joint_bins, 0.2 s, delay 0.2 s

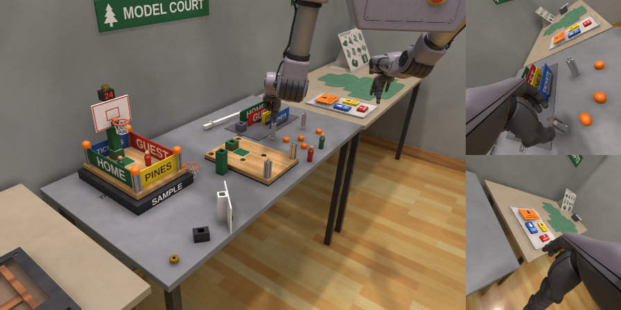R joints 25 -14 54 -20 -43 12, 618 -139 180, 0 0 -100, 100 0 0, 96, tips 15 -12 123, 26 105 124, 5 106 125, -16 106 122, -40 102 103. L joints -5 7 85 6 -43 2, 442 320 118, 0 0 -100, -100 -3 0, 37, tips 15 -21 124, 23 -73 125, 5 -73 125, -11 -40 66, -27 -37 59. Torso joints 718. Base. Camera -1058 277 753, 86 13 -49, 16 -99 1

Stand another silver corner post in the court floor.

128 128 128 128 128 128 255 128 128 128 128 128 128 128 128 128 128 128 128 128 128 128 130 129 118 136 137 117 97 128 128 128 128 128 128 128 128 128 128 128 128 128 128 128 128 128 128 128
